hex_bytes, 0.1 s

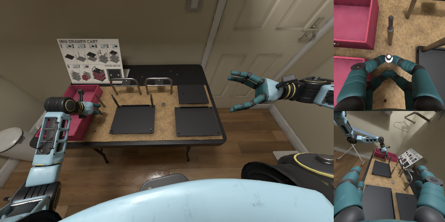R 248 294 294, -98 16 14, 8 -36 93, 112, tips 19 -66 131, 19 66 131, -19 66 131, -19 -66 131. L -412 521 374, -5 85 52, 100 0 9, 7, tips 18 10 130, 19 -13 131, -19 -6 130, -19 4 130. Base. Camera 601, 0 82 58, 100 0 0

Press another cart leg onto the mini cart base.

80080080080080080000080080080080080080080080080080080080081485A7857D3800849FFF800800800800800800800800800800800800800800800
